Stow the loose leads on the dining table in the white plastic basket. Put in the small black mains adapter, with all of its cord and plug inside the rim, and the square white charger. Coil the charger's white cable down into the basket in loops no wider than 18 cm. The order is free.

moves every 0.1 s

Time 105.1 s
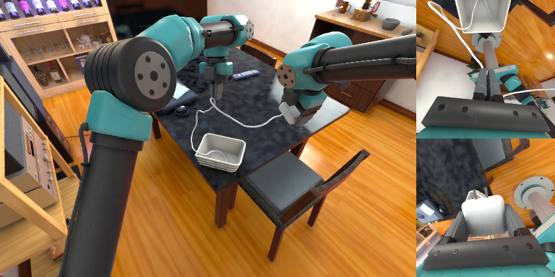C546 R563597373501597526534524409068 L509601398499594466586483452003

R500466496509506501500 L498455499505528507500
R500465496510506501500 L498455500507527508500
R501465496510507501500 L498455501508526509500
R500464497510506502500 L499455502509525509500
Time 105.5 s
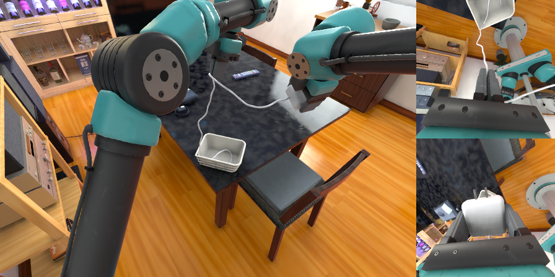C546 R563582372503592539525537411068 L508581399476595481561499420003

R500464498510506502500 L499456502511523509500
R500465499510506502500 L498458502512522510500
R500467499509505502500 L498460503512520510500
R499470498509505503500 L499463504512517509500
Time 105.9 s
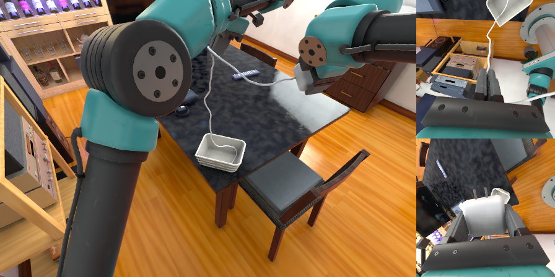C546 R563567371504586552516550415068 L507562400461592507531521407003

R499474498508505503500 L500467504512515508500
R499478499506505503500 L500472502510513507500
R499487500504503502500 L499484502506508504500
hold
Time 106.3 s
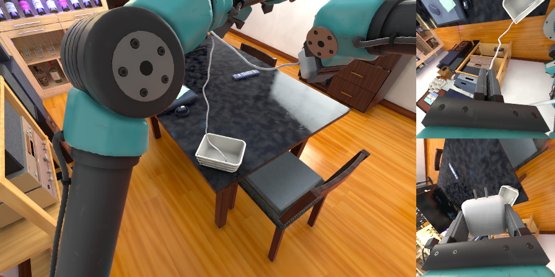C546 R562560371504581558510558419068 L507553401456586525514534407003

hold
hold
hold
hold
